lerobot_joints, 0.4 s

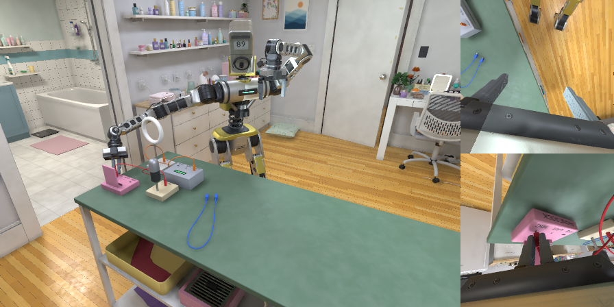R joints 122 130 -115 61 -68 58 113, 155 -749 856, 68 -13 -72, 19 98 0, 10. L joints 132 4 -100 70 -48 98 -114, 402 -32 1198, 0 0 -100, 0 100 0, 110. Torso joints 403. Base. Camera 1459 -731 1485, -83 38 -42, 42 91 -2
{"right_j1.pos": 121.6, "right_j2.pos": 130.2, "right_j3.pos": -114.6, "right_j4.pos": 61.4, "right_j5.pos": -67.7, "right_j6.pos": 58.2, "right_j7.pos": 113.1, "right_grip.pos": 9, "left_j1.pos": 131.8, "left_j2.pos": 3.5, "left_j3.pos": -99.9, "left_j4.pos": 70.5, "left_j5.pos": -48.5, "left_j6.pos": 98.0, "left_j7.pos": -113.7, "left_grip.pos": 100, "t1.pos": 402.8, "forward.pos": 0.0, "left.pos": 0.0, "turn_left.pos": 0.0}

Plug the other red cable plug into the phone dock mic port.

{"right_j1.pos": 123.5, "right_j2.pos": 129.6, "right_j3.pos": -117.0, "right_j4.pos": 59.0, "right_j5.pos": -67.4, "right_j6.pos": 58.1, "right_j7.pos": 111.5, "right_grip.pos": 0, "left_j1.pos": 131.8, "left_j2.pos": 3.1, "left_j3.pos": -99.9, "left_j4.pos": 69.9, "left_j5.pos": -48.5, "left_j6.pos": 98.2, "left_j7.pos": -113.8, "left_grip.pos": 100, "t1.pos": 402.4, "forward.pos": 0.0, "left.pos": 0.0, "turn_left.pos": 0.0}
